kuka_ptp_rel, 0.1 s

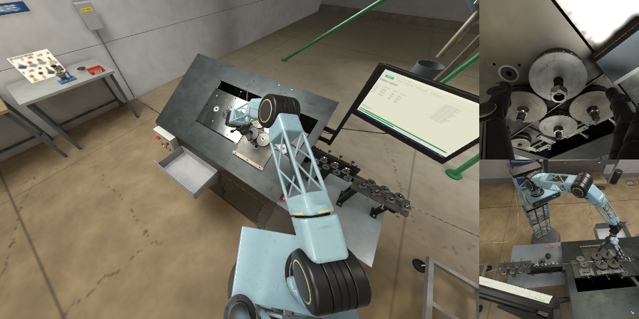R joints -18 68 19 69 -77 53 65, 932 280 1090, 50 -40 -77, 86 31 41, 151, tips 0 -88 177, 30 124 158, 0 86 179, -30 124 158. Torso joints 797. Base. Camera 14 216 1940, 60 10 -80, 16 -99 0

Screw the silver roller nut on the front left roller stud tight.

PTP_REL {A1 0.21, A2 -0.35, A3 0.12, A4 0.31, A5 -0.19, A6 -0.70, A7 -0.04}
GRIP(152.3)
SET_thumb({thumb_x 0.0, thumb_y -1.2, thumb_z -0.9})
